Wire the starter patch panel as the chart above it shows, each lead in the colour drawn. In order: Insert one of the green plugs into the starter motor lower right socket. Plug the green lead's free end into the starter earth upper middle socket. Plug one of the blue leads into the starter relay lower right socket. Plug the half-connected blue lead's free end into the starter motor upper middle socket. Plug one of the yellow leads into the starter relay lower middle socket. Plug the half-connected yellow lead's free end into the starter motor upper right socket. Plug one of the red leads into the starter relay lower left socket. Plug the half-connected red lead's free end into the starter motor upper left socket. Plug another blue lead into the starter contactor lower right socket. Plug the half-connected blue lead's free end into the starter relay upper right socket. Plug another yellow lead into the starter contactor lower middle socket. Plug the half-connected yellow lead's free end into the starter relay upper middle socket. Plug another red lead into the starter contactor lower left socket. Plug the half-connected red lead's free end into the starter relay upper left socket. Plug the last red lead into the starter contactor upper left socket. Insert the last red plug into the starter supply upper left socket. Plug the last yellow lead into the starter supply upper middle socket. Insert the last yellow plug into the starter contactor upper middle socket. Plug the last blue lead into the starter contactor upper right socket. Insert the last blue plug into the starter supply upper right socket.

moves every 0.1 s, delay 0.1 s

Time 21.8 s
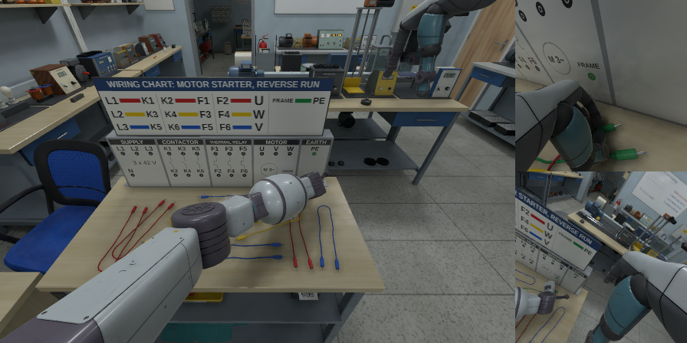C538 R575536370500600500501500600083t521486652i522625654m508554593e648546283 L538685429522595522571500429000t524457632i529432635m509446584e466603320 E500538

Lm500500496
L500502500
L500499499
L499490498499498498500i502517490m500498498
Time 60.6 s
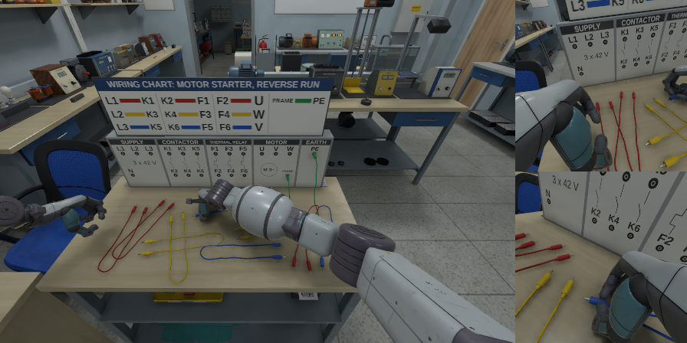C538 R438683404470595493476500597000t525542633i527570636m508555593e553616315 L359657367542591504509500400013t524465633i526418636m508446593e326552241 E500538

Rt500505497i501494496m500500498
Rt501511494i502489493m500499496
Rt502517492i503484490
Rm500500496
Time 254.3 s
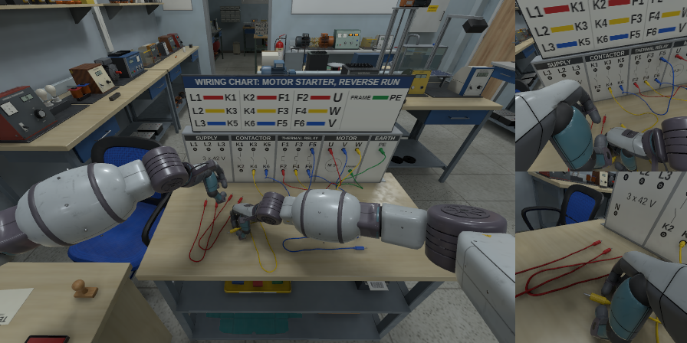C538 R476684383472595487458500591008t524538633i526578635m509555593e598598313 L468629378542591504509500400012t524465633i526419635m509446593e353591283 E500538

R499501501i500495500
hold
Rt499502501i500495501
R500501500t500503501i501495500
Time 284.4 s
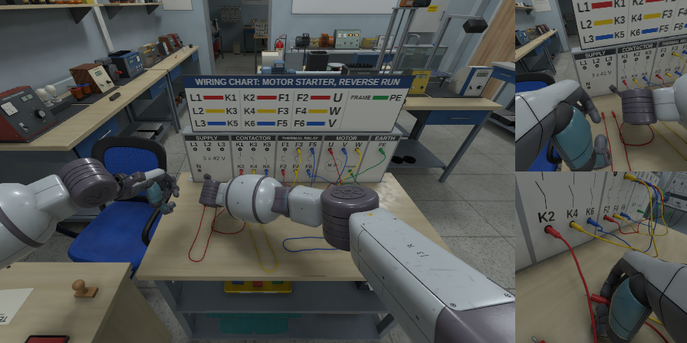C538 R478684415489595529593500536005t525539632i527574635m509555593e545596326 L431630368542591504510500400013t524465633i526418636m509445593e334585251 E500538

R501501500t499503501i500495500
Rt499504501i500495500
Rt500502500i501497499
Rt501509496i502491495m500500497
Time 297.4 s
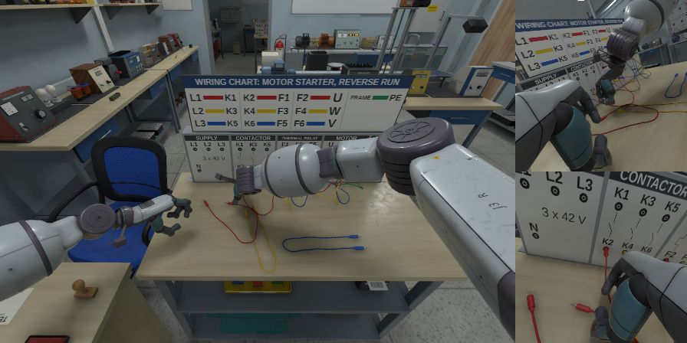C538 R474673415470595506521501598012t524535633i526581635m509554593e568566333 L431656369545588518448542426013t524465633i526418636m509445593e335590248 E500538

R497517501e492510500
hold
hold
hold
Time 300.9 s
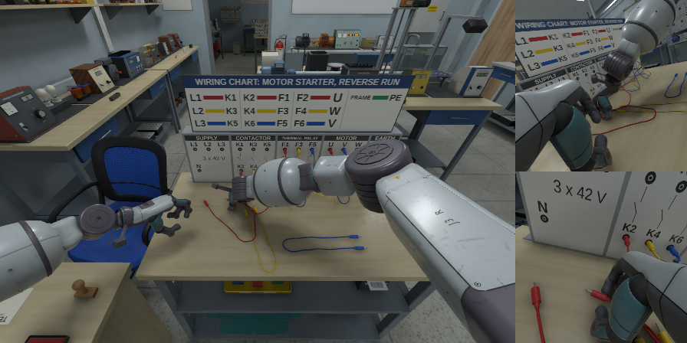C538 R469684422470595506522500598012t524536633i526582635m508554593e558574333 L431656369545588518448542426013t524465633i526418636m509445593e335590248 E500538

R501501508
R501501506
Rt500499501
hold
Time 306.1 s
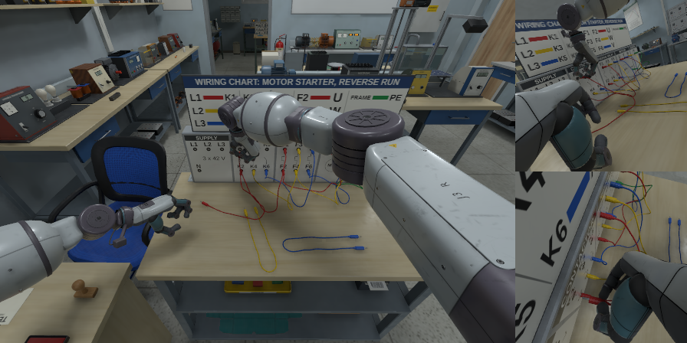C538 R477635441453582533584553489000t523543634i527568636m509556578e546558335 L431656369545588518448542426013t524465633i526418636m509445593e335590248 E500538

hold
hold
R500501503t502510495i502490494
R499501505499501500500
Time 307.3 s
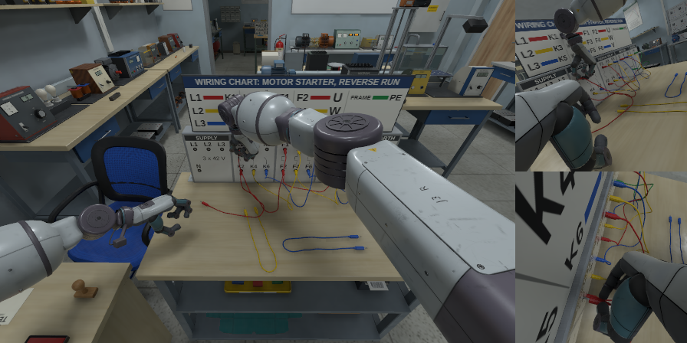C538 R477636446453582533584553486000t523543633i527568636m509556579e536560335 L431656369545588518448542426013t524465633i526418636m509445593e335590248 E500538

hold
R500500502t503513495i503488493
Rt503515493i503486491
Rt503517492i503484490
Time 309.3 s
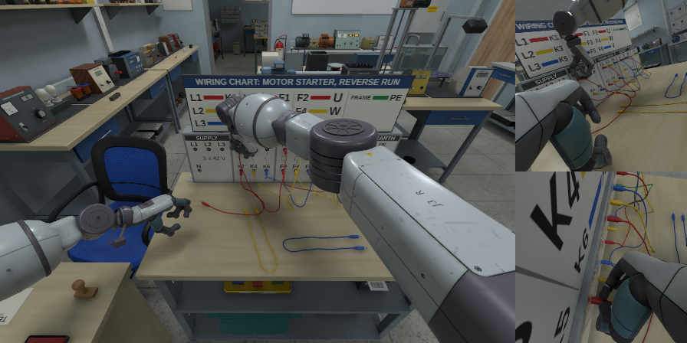C538 R477635449457580541584552487000t520545633i527569637m509556579e536561334 L431656368545587518448542426013t524465633i526418636m509445593e335590248 E500538

hold
hold
hold
R502499500
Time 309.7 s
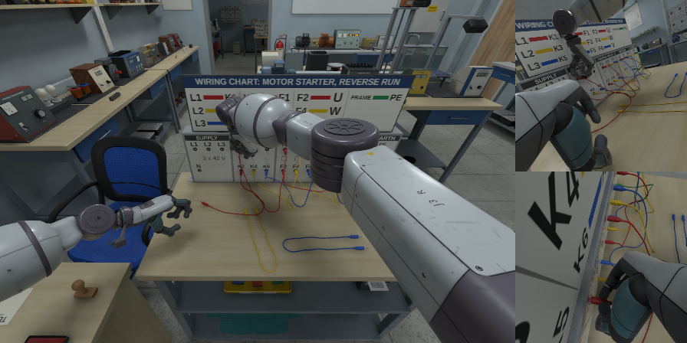C538 R477634449457580541584552487000t521545633i527569637m509556579e536562334 L431656369545587518448542426013t524465633i526418636m509445593e335590248 E500538

R502499499
R501499498
R501499497
hold
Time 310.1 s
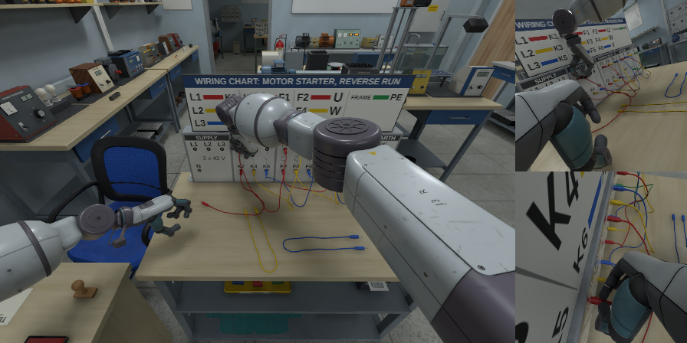C538 R477634448456580541584552487000t521544633i527569637m509556579e537561334 L431656368545588518448542426013t524465633i526418636m509445593e335590248 E500538

hold
hold
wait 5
R502499499t503515492i503485491
R502499500t501504498i501496498
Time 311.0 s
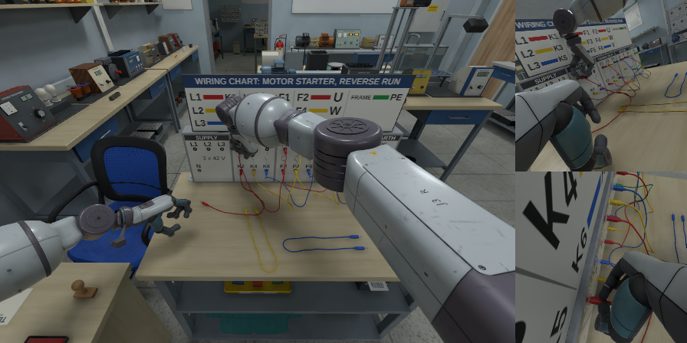C538 R477634448456580541584552487000t521544633i527569637m509556579e537561334 L431656368545588518448542426013t524465633i526418636m509445593e335590248 E500538

R502498499t500499500i499500500
R502497497i499501500
R505493490t500499500i499501500
R511489482t500499500i500501500
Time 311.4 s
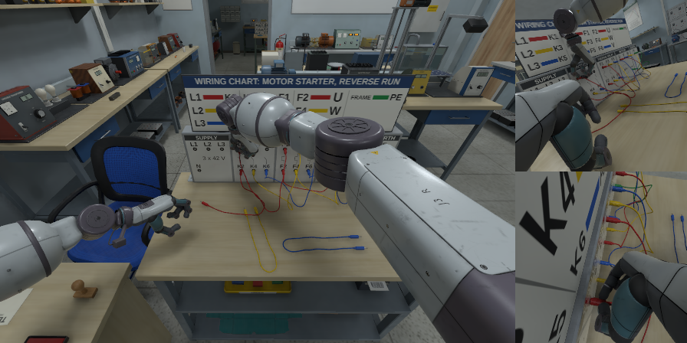C538 R478634448457580541584552486000t521543633i527570637m509556579e541560335 L431656369545587518448542426013t524465633i526418636m509445593e335590248 E500538

R525486473500499500500t500496499i499504499m500500501
R540487468500497500500t502493500i499509499m500499506
R552492469499491498500t502491500i499511499m500500507
R557496473499486496500t502494500i499507499m500500507
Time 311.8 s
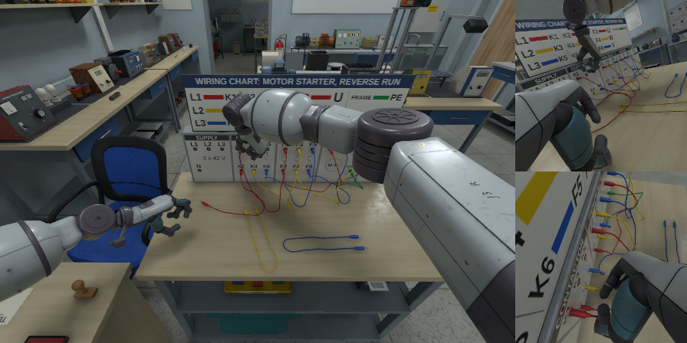C538 R487629438457580542585552488005t521540633i527574636m509556580e561556335 L431656369545587518448542426013t524465633i526418636m509445593e336590248 E500538

R556500477500480494500t502498500m500500507
R553501479501477492500t501501500m500499506
R551500480502475492500m500499505
R550500480502475492500
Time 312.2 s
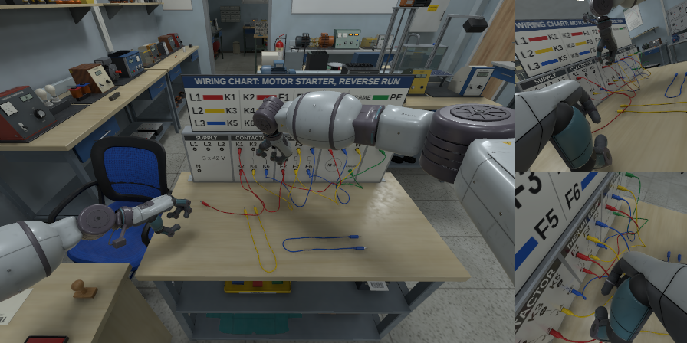C538 R512628426455584529589543515013t524535633i526581635m509555591e595551326 L431656368545587518448542426013t524465633i526418636m509445593e335590248 E500538

R551501480503475492500
R551501480504475493500m500500501
R550499480505475494500
R550500480506475494500e552494462
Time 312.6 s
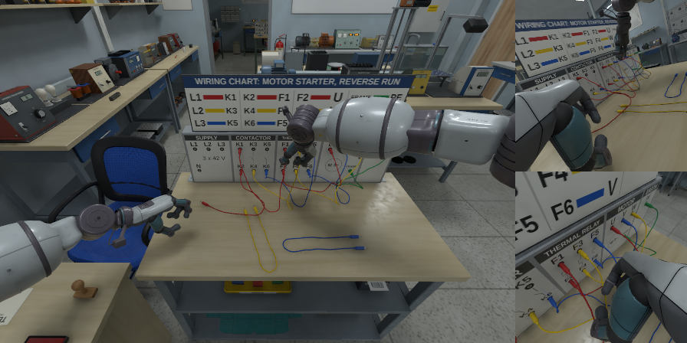C538 R531629418456588519583532545012t524535633i526581635m509555592e612549317 L431656368545587518448542426013t524465633i526418636m509445593e335590248 E500538

R550500481507475495500e550495459
R550500481507475496500e548498456
R550501480507476497500e545500454 L500500500
R550501480508476497500
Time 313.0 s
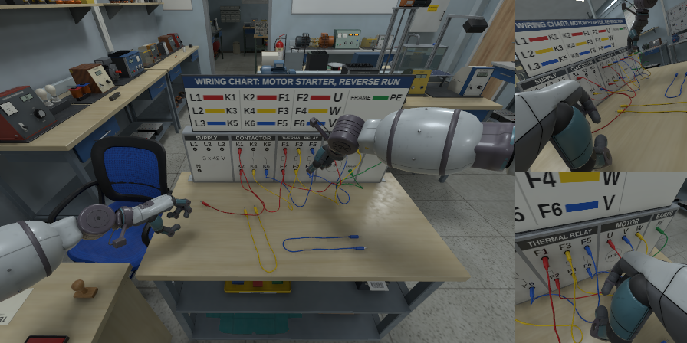C538 R555629409458590510560519578012t524535633i526581635m509555593e638548296 L431656369545587518448542426013t524465633i526418636m509445593e335590248 E500538

R550500481508475498500
R550500481508475499500
R552500481508477500500
R554501480507480500500e525496457
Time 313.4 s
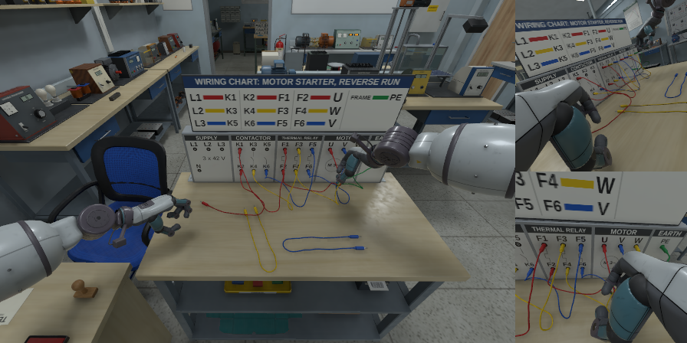C538 R573629401459591506532508594012t524535633i526581635m509555593e650549281 L431656369545587518448542426013t524465633i526418636m509445593e335590248 E500538

R552501480505485500500e520495462
R547500482503491501500e516500466
R536500486501496501500e511502474
R525501490
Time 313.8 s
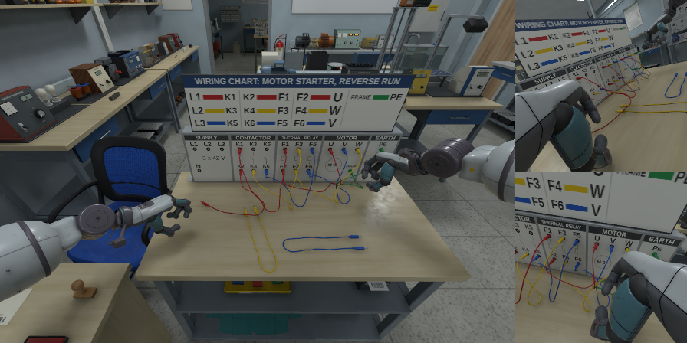C538 R596629392458590504510500600012t524535633i526581635m509555593e660548261 L431655369545587519448542426013t524465633i526418636m509445593e335590248 E500538

R512501495
hold
hold
hold
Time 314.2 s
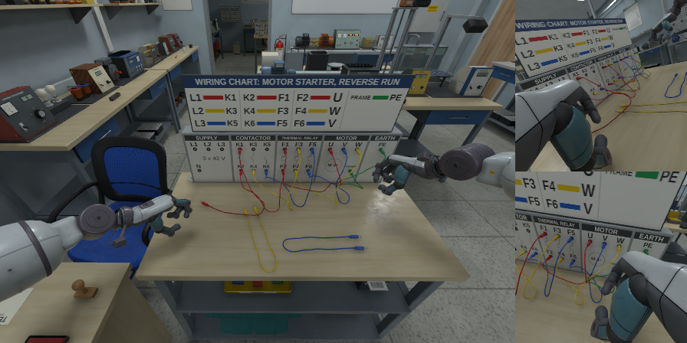C538 R601630390457590504509500600012t524535633i526581635m509555593e661549259 L431656369545588518448542426013t524465633i526418636m509445593e335590248 E500538

B500500501
B500501510
B500502526
B500502543
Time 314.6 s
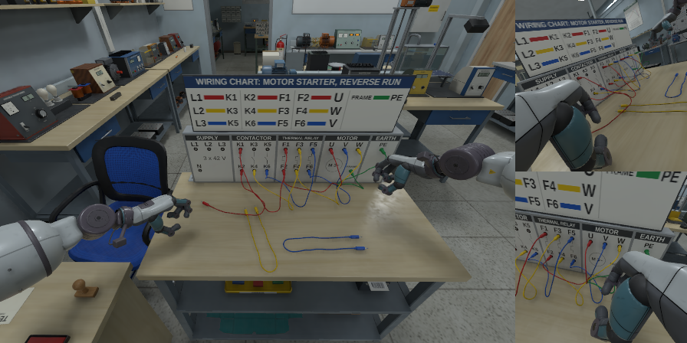C538 R601630390457590504509500600012t524535633i526581635m509555593e659549261 L431656369545588518448542426013t524465633i526418636m509445593e334590246 E500538

B500503557
B500504564
B499504565
B499504559
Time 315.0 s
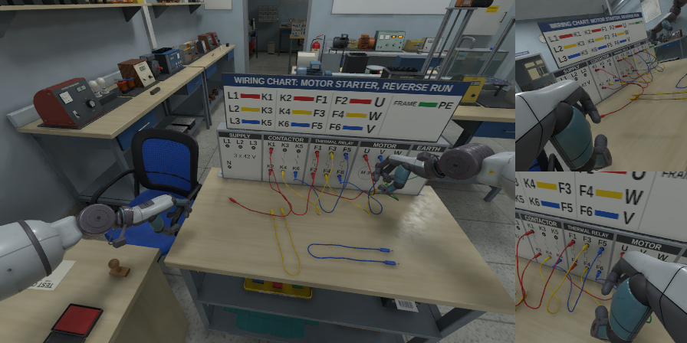C538 R601630390457590504509500600012t524535633i526581635m509555593e659548263 L431656369545588518448542426013t524465633i526418636m509445593e334590244 E500538

B500503548
B500502532
B500501514
hold
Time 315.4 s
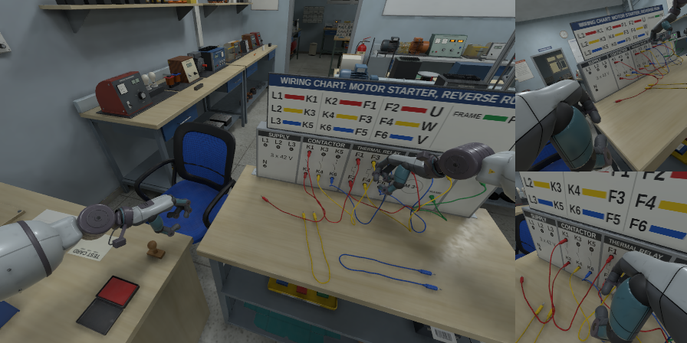C538 R601630390458591504509500600012t524535633i526581635m509555593e661548259 L431656369545587519448543426013t524465633i526418636m509445593e336590248 E500538

hold
hold
hold
hold
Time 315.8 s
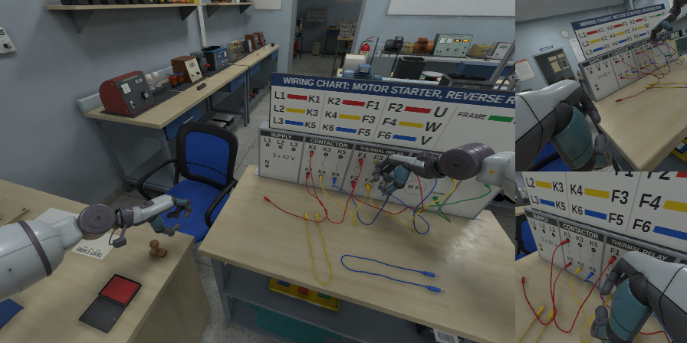C538 R601630390457590504509500600012t524535633i526581635m509555593e660549259 L431656369545588518448542426013t524465633i526418636m509445593e335590248 E500538

hold
hold
hold
R489503500
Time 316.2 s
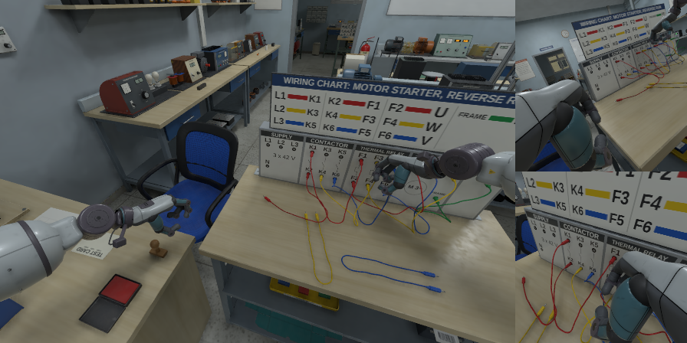C538 R601630390457590504509500600012t524535633i526581635m509555593e661548259 L431656369545588518448542426013t524465633i526418636m509445593e335590248 E500538

R476507501500501500500
R459512501500502499500
R449514502500505499500
R444516502500508499500
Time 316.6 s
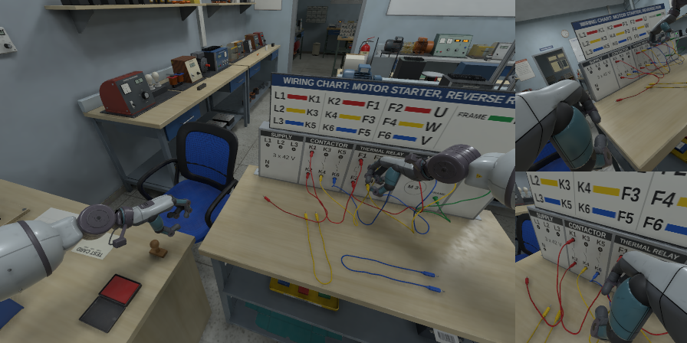C538 R589634390458591505512500599012t524535633i526581635m509555593e658550266 L431656369545588518448542426013t524465633i526418636m509445593e335590248 E500538

R446516501500510498500e485509529
R445516501500512498500e482512533
R442515501500514498500e477516538
R439519500499515498500e471520543
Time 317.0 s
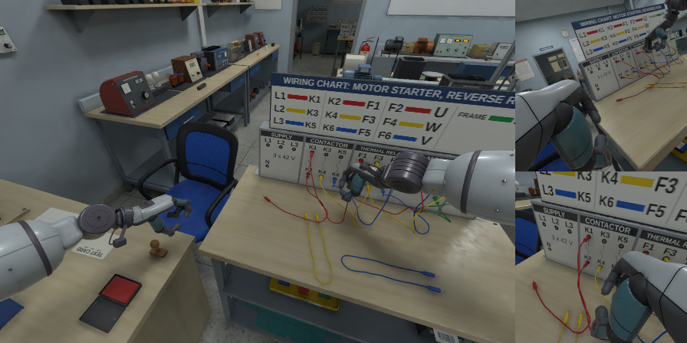C538 R566640391461592510527500596012t524535633i526581635m509555593e650555280 L431656369545588518448542426013t524465633i526418636m509445593e335590248 E500538

R439516502500515498500e465520546
R439518502499514498500e459520548
R439519501499514497500e453521549
R439518503499515497500e447521548
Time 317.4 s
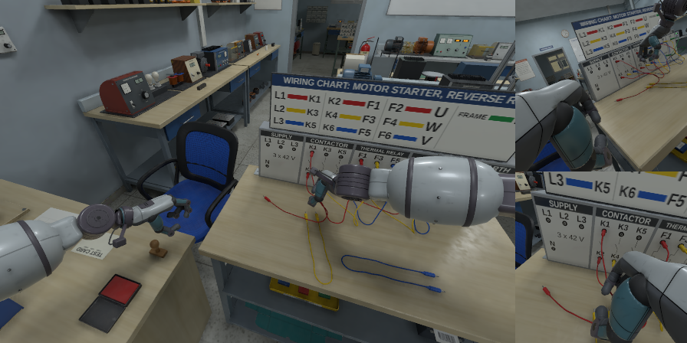C538 R544647392466593516544501590012t524535633i526581635m509555593e639561294 L431656369545588518448542426013t524465633i526418636m509445593e335590248 E500538

R440519504499515497500e442522546
R446522514498515498500e438522543
R454524527498514498500
R470526540498513498500
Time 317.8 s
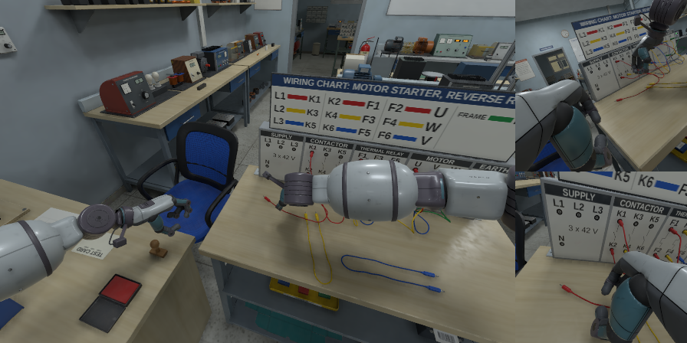C538 R518656397473594521565501576012t524535633i526581635m509555593e609572317 L431656369545588518448542426013t524465633i526418636m509445593e335590248 E500538

R487527549499512498500
R498532545499510498500
R501537533500506499500
R500536519
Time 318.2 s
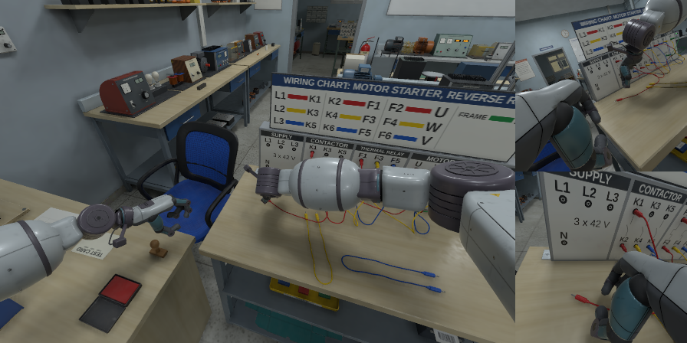C538 R512669415479595523576501565012t524535633i526581635m509555593e590581323 L431656369545588518448542426013t524465633i526418636m509445593e335590248 E500538

R500529509501501500500
R500516504
R501507501
hold
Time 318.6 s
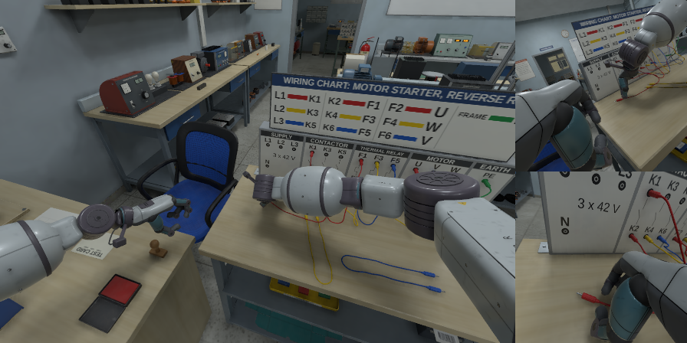C538 R511679419480595524577500564012t524535633i526581635m509555593e586585324 L431656369545588518448542426013t524465633i526418636m509445593e335590248 E500538

hold
hold
hold
R499502505
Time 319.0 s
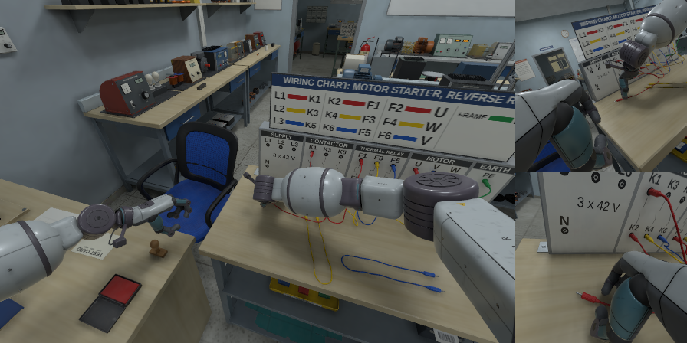C538 R512679419480595524577500564012t524535633i526581635m509555593e586585324 L431656369545588518448542426013t524465633i526418636m509445593e335590248 E500538

R497504510
R496508512
R497511511
R499511506
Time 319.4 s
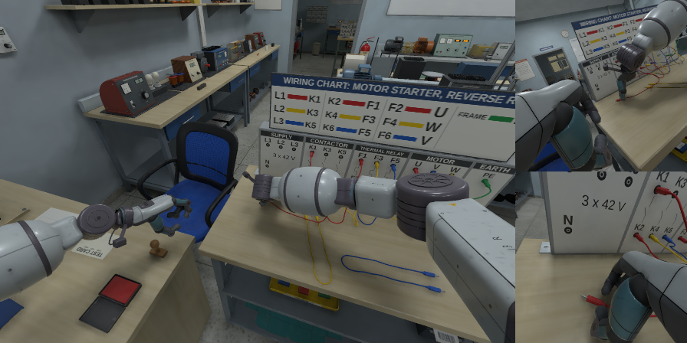C538 R510682423480595523577500564012t524535633i526581635m509555593e582587324 L431656369545588518448542426013t524465633i526418636m509445593e335590248 E500538

R500509502500501500500
hold
hold
hold
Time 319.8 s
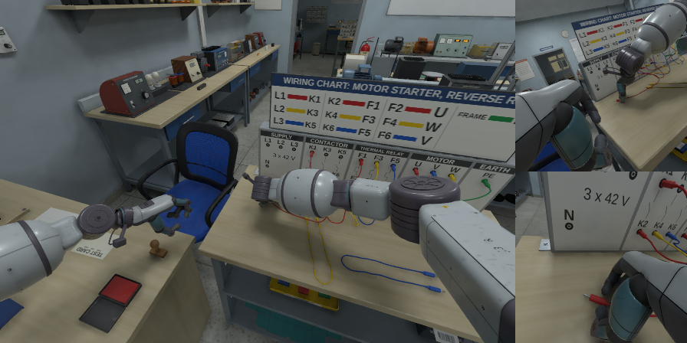C538 R510684424480595524577501564012t524536633i526581635m509555593e580588325 L431656369545588518448542426013t524465633i526418636m509445593e335590248 E500538

hold
Rt500502500i500497500
Rt500504500i500495500
hold
Rt500503501i501496501
Ri501496501
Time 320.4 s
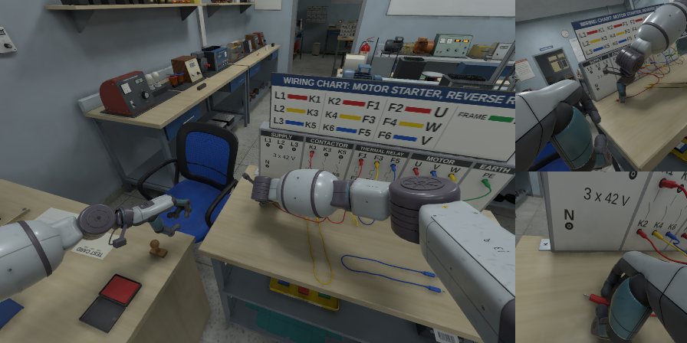C538 R510684424480595524577501564006t524539633i526577635m509555593e580588325 L431656369545588518448542426013t524465633i526418636m509445593e335590248 E500538

Ri501495500
Rt500503500i500495500
Rt500503500i500495500
Rt500504500i500498500
